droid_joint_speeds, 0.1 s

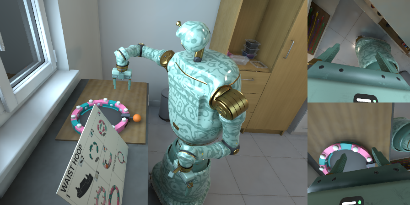R joints 51 82 -32 135 135 -124 -151, 354 -350 939, 0 0 -100, -90 44 0, 77. L joints -16 -1 0 136 51 -138 52, 254 237 690, 0 0 -100, 0 -100 0, 110. Torso joints 249. Base. Camera 696 665 1533, -42 -73 -54, -89 45 8

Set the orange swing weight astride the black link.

[-0.13, 0.56, -0.06, -0.10, -0.13, 0.65, -0.75, 0.30, 0.01, -0.01, 0.00, -0.01, 0.00, -0.01, 0.00, 0.00, 0.000, 0.000, 0.000, 0.00]
